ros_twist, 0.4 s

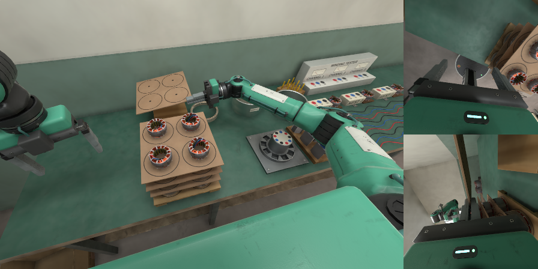R 657 -115 194, 0 99 -12, -1 -12 -99, 3. L 403 220 291, -1 0 -100, 25 -97 0, 110. Base. Head -16 50. Camera 130 -20 613, 62 -17 -77, -27 -96 0

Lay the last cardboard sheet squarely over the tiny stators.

right_twist: {linear: {x: -0.156, y: -0.005, z: 0.154}, angular: {x: 0.09, y: 0.01, z: 0.00}}
right_gripper: {position: 0.000}
left_twist: {linear: {x: 0.001, y: 0.041, z: 0.003}, angular: {x: 0.00, y: 0.00, z: 0.00}}
left_gripper: {position: 0.110}
cmd_vel: {linear: {x: 0.000, y: 0.000}, angular: {z: 0.000}}
head: {pan: 0.00, tilt: 0.00}
